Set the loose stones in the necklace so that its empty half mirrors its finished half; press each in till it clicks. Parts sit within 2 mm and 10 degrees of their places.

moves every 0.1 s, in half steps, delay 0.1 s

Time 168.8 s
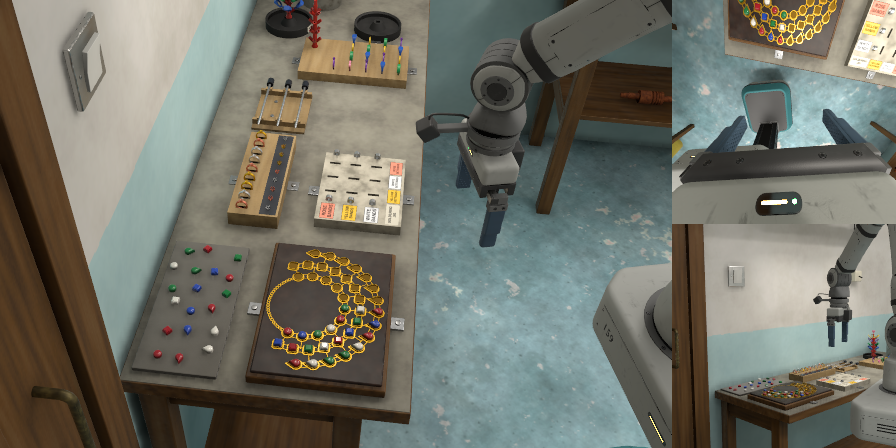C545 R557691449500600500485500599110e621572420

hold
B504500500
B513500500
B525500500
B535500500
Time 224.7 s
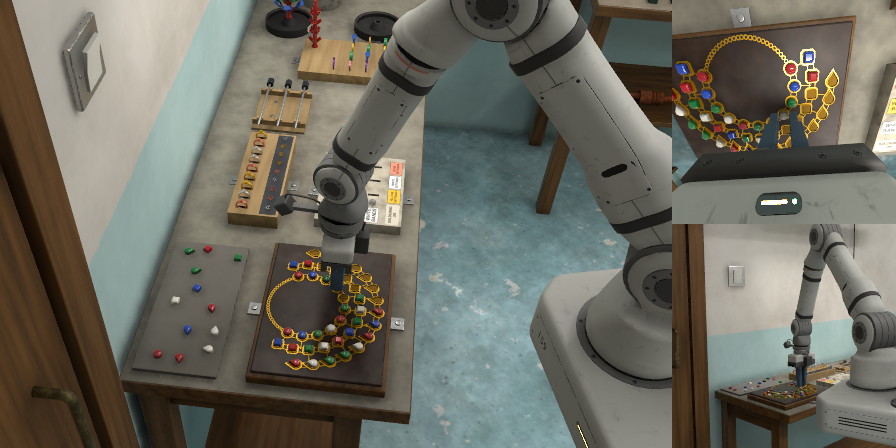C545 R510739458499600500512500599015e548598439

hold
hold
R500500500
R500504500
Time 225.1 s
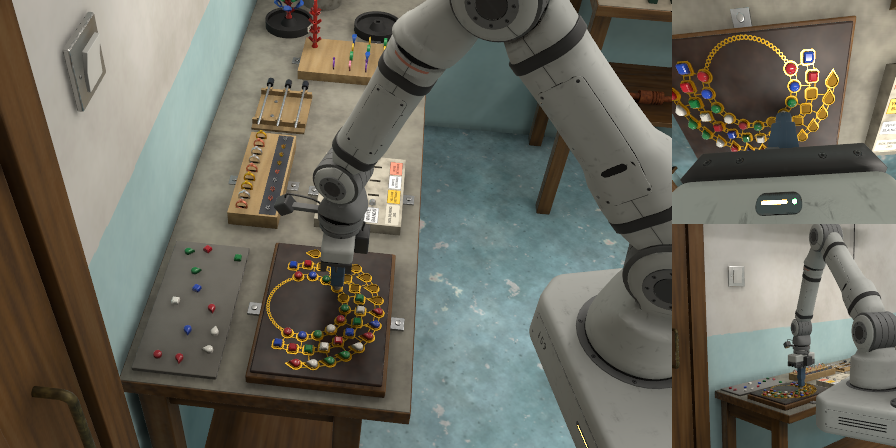C545 R510739458500600500512500599000e548598439

R500510500
R500516500
R500518500
R500522500
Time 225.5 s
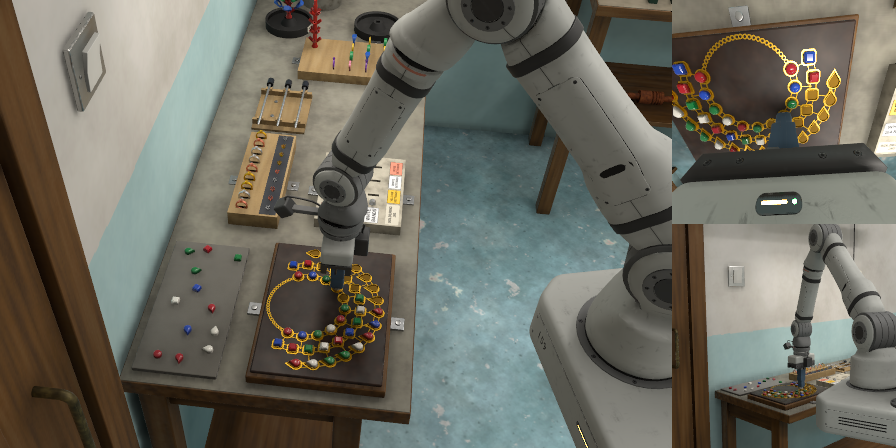C545 R510741458500600500512500599000e547598439

R500528500
hold
hold
R500514500
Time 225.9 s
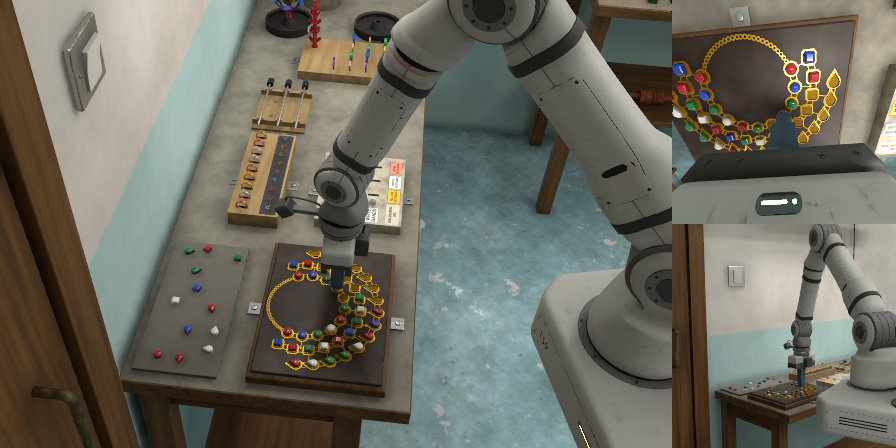C545 R510741458499600500512500599000e547599439

R500502500
R500488500
R498478498
R488478493
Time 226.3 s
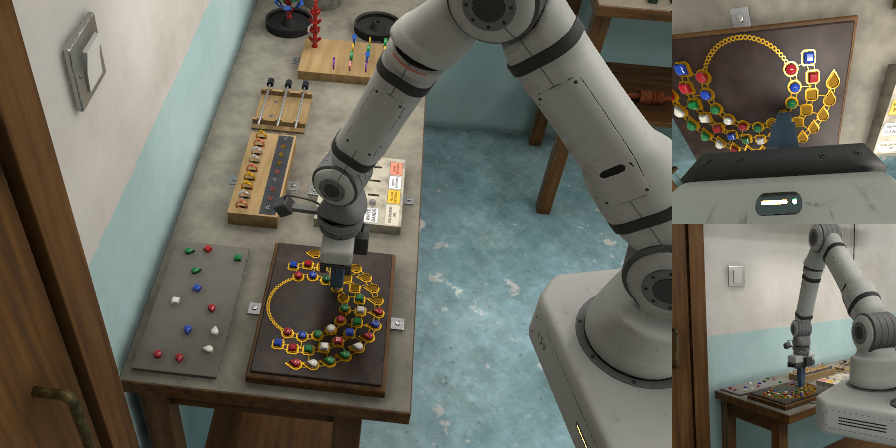C545 R510739458500600500512500599000e548598439

R471490486
R438498472
R413500460
R399500452
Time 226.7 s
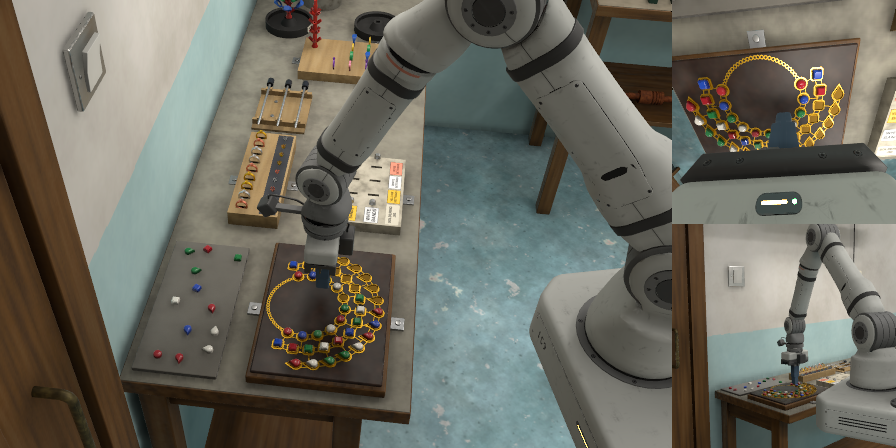C545 R501737454500600500512500599000e547598436

R399500452
R397500453
R397500453
R399500450
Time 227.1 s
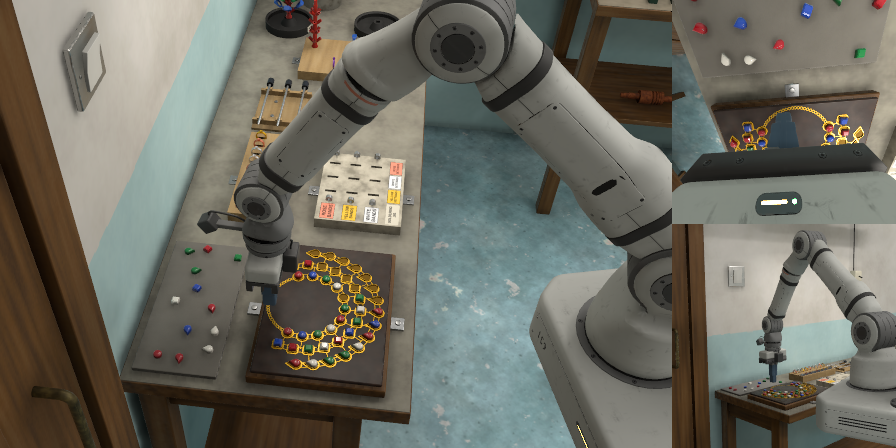C545 R478737444500600500512500599000e535607428

R399500452500500502519
R399502452
R399508452
R399516450
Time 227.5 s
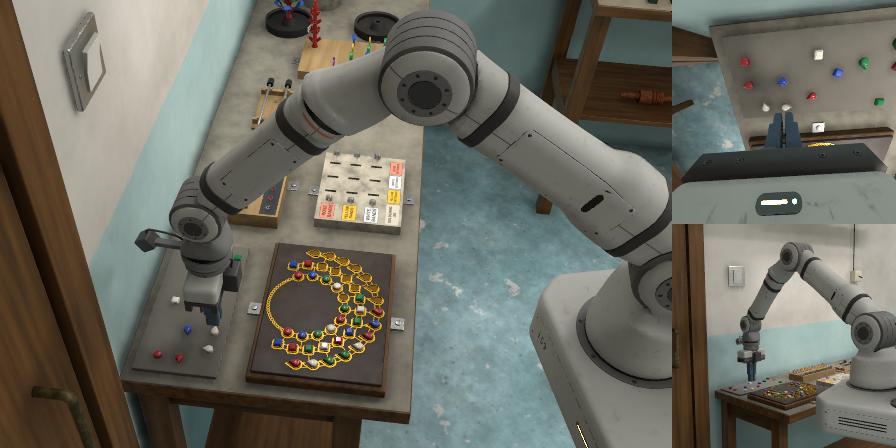C545 R460738436500600501512499599008e529614424

R403524454
R426528465
R453528479
R479516489
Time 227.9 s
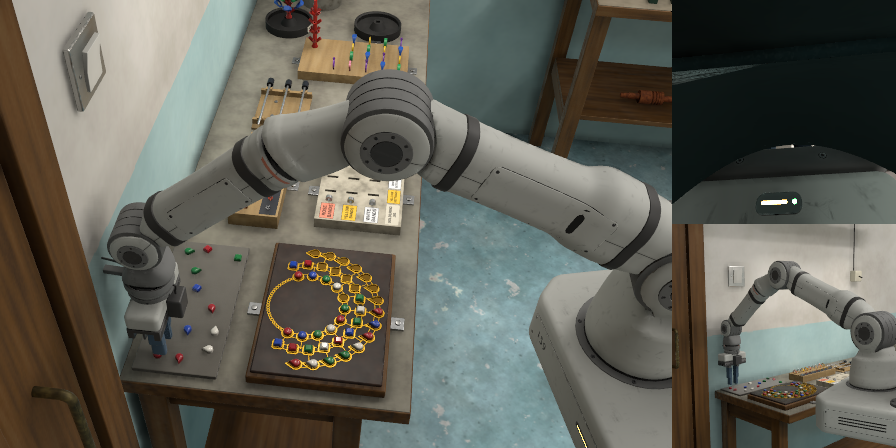C545 R441743427500600501512499599019e518632418

hold
hold
hold
R500500502
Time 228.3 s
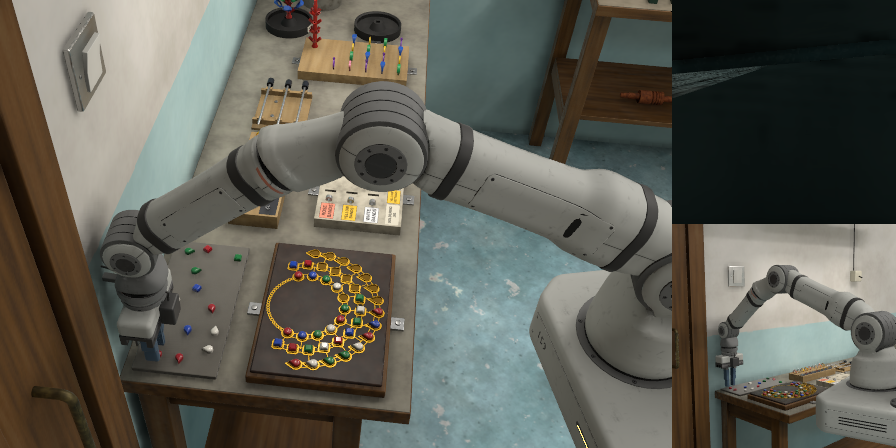C545 R440744427499600501512500599019e518633418

hold
R500508500
R500514500
R500514500
hold
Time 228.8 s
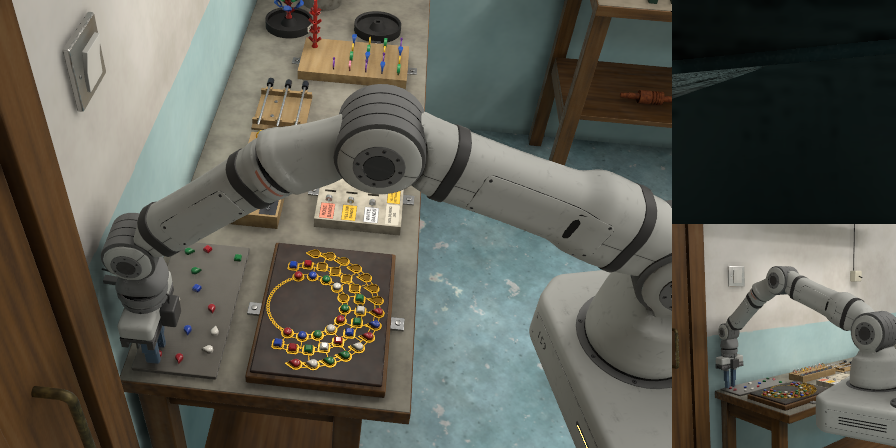C545 R440746427499600501512500599019e518634418

R500502500
R500500500500500500481
hold
hold
hold
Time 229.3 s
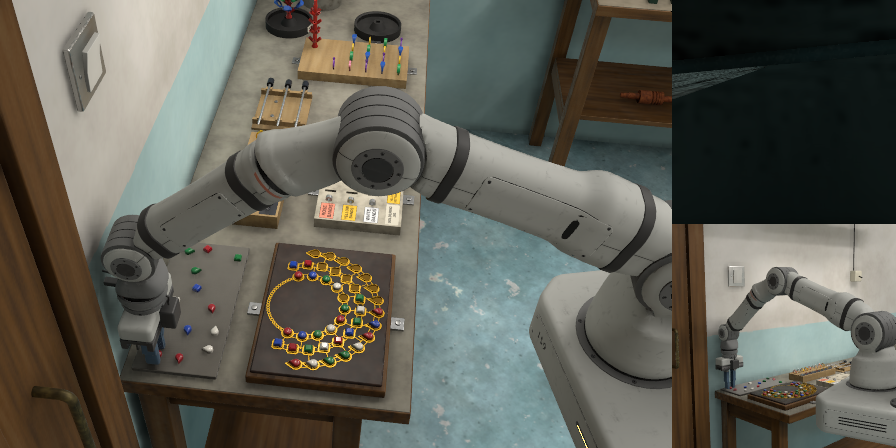C545 R440746427499600501512500599013e517635418

hold
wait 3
R502486500
R504472502500502500500
R514464505500506500500
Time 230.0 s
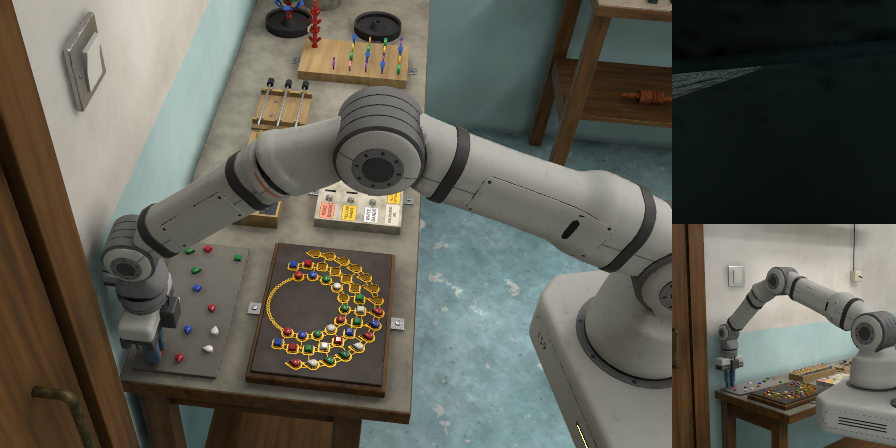C545 R440746427499600501512500599012e518634418

R533466512500510500500
R562470524500518500500
R589476536500528500500
R605486541500532498500
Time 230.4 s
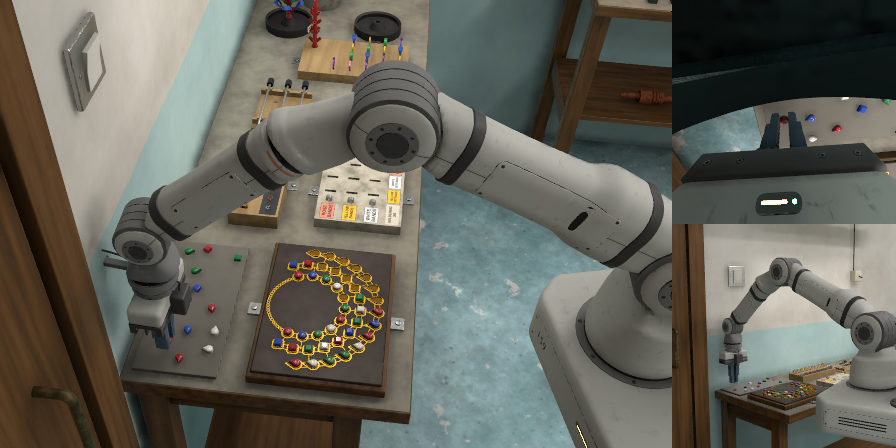C545 R447739429499600501519500598012e522625419

R607494541500534498500
R607500539500534498500
R607500541500534500500
R607500541500534500500
